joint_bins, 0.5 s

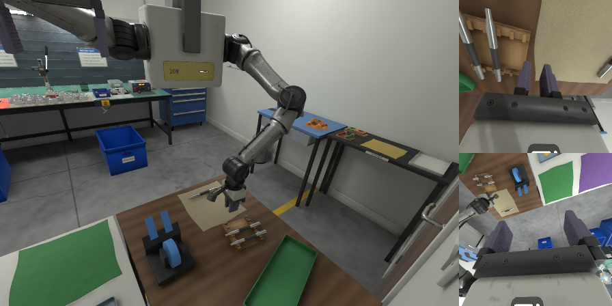R joints 122 52 -108 92 109 -98 38, 531 -341 616, 0 0 -100, 0 -100 0, 94. L joints 68 14 -121 84 68 -54 -5, 432 47 75, -1 0 -100, -100 -2 1, 20. Torso joints 570. Base. Camera 938 -286 644, -75 45 -48, 47 88 8

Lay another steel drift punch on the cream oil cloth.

128 128 128 128 128 128 128 255 130 122 138 78 167 131 58 54 128 128 128 128
